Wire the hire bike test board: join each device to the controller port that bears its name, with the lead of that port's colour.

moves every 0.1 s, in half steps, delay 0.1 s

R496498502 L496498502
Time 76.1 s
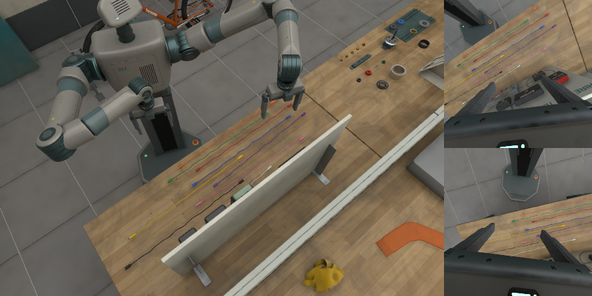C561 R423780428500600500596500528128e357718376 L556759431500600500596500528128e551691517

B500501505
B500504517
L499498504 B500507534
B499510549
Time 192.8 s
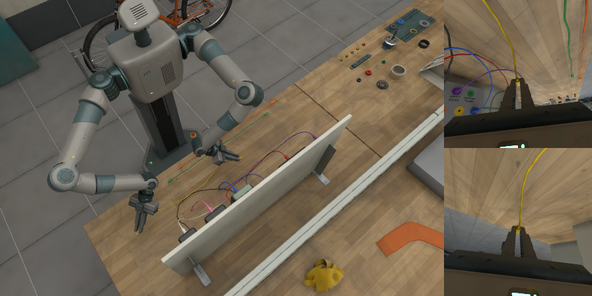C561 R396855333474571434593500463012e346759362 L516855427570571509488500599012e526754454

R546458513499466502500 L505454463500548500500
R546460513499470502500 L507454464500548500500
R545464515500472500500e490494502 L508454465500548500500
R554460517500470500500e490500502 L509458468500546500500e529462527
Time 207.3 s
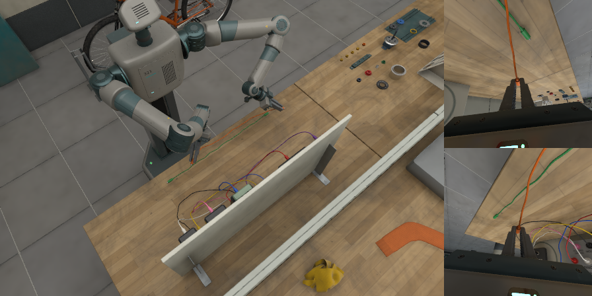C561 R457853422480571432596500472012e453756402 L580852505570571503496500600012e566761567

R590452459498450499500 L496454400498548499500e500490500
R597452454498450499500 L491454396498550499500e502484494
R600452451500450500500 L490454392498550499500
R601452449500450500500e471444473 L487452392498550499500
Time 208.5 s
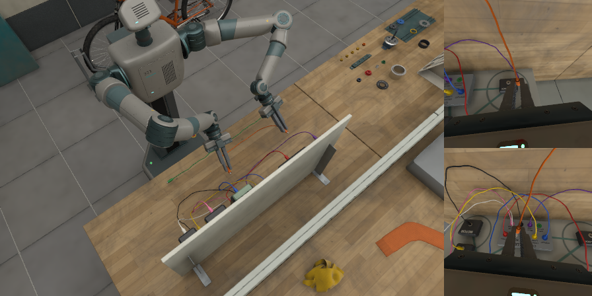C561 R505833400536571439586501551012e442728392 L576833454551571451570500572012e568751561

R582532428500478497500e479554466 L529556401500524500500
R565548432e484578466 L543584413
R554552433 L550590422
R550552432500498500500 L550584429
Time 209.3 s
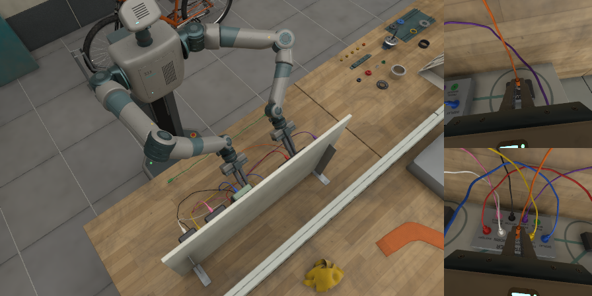C561 R525844380543571444579500562012e438742386 L588851429543571444579500561012e569760540

R505502488
R501498496
L500496500
hold
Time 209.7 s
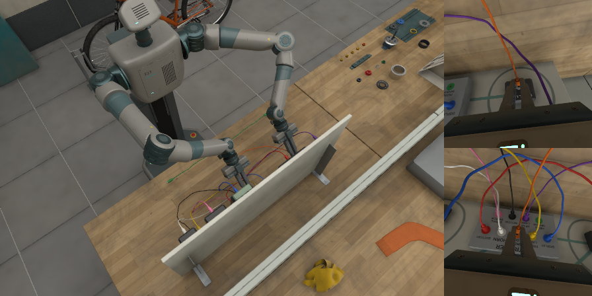C561 R527845377543571444579500561012e437746384 L590852426544571444579500561012e569760537

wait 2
R501498496 L500496494
R505496491 L502496488498500499500
R508496488 L504496485
R507498485 L507498485
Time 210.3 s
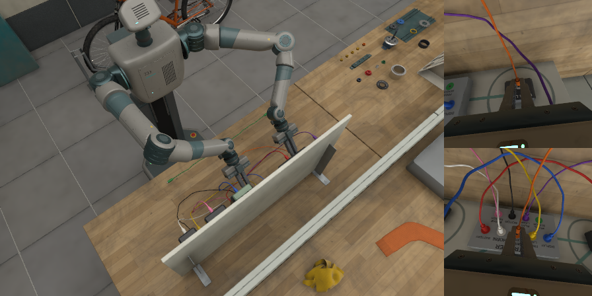C561 R528845376543571444579500561012e437746384 L591852426544571444579500562012e569760536

R507498485500500497500 L507498485
R509498484 L509496484
R510496482 L510496482498500499500
R511496481498500499500 L514494483
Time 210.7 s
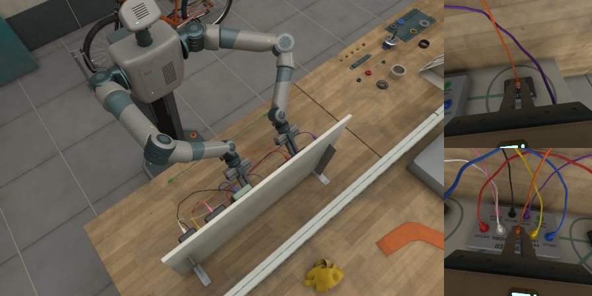C561 R530845374544570444579500561012e437747384 L592853423544570444579500562012e569761534

R512496476497500497500 L517494480497500497500
R515496473 L519494477
R519494469494500495500 L522494474495500496500
R518494466 L521494476
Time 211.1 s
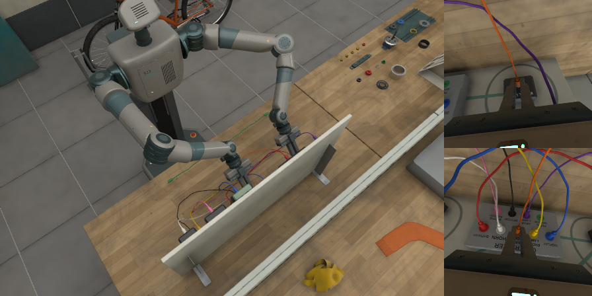C561 R531845373544571445579500562012e437747385 L594853421543570444579500561012e569761532

R517494470494500495500 L522494477494500495500
hold
L522494477
hold
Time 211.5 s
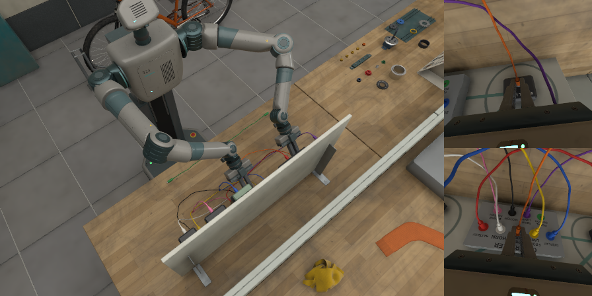C561 R531845372544571445579500562012e437748385 L594853421543571444579501561012e569761531

hold
R509496484495500496500 L512494486495500496500
R501498493497500497500 L504496495497500497500
R496498502498500499500 L496496502498500499500
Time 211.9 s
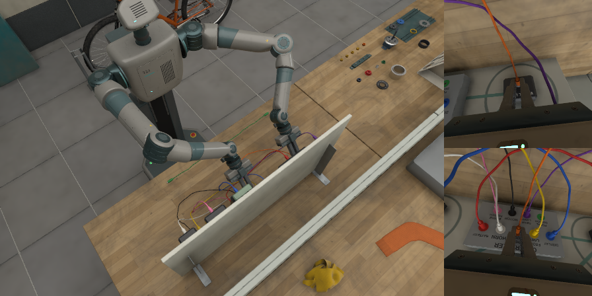C561 R531845372544571445579500562012e437748385 L594853421543571444579501561012e569761531

R492498506 L492496506
R492498506500500500500 L492498506500500500500
hold
hold
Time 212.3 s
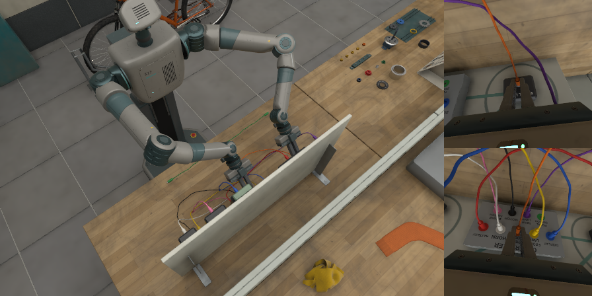C561 R531845372544570444579500562012e437747384 L594853421543571444579501561012e569761533

hold
hold
R495496503500500500500 B500500500
R495496503
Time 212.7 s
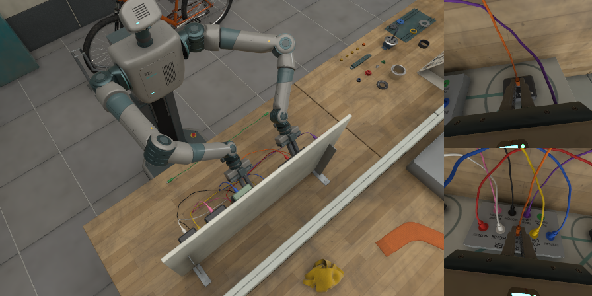C561 R531845372544570444579500562012e436747384 L594853421543570443579501561012e569761533

hold
hold
R496496502
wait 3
R496496502500500500514 L492498506500500500514
hold
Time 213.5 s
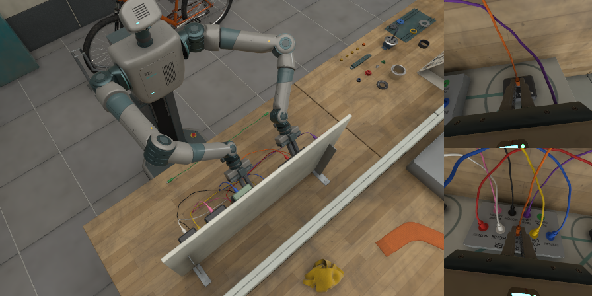C561 R531845372544570444579500562012e437747384 L594853421543570443579501561012e569761533

hold
L496496502
R495496503 L496494502
R483482517 L486480514
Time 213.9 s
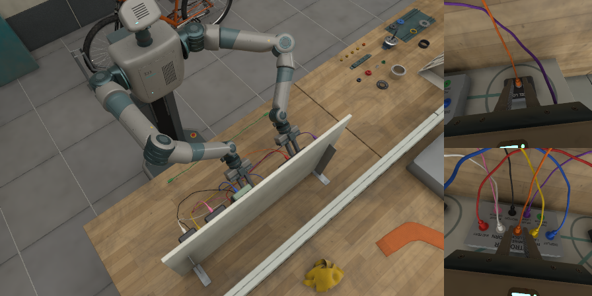C561 R531844373544570444578500562026e437747384 L593852422543570443579501561026e569761534

R466462537501502498500 L473462535500498500500
R444446566501506498500 L451444564500494500500
R426438587500514500500 L435436586500488500500
R413442599502520501500 L423442603500482500500
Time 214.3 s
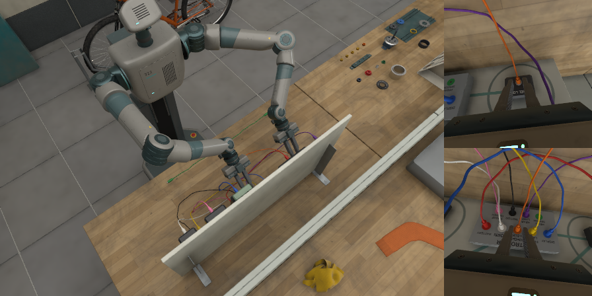C561 R528842376544571445579499562026e435743383 L591850425543570444579501562026e570759539

R406452601502526501500 L420452610500476500500e497490566
R401468589500536503500 L421466614500468500500e495500549
R400484572499544502500 L426478613500460500500e496506526
R402498551499550502500 L435492605502454501500
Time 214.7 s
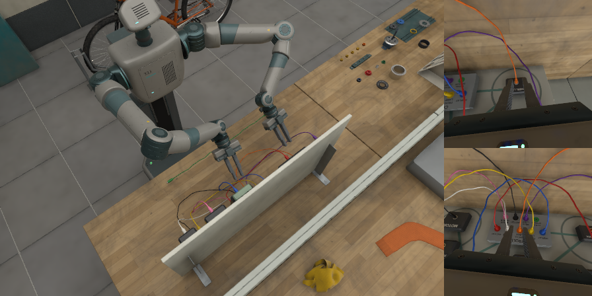C561 R513832393536571440586499551026e437737385 L578840443550570449571501571026e569757551

R406510533499552502500 L445500595503450500500
R414518519500552500500 L455510587503450500500
R420524508500552500500 L460516581501448498500
R422526502499552502500 L464520577501448498500
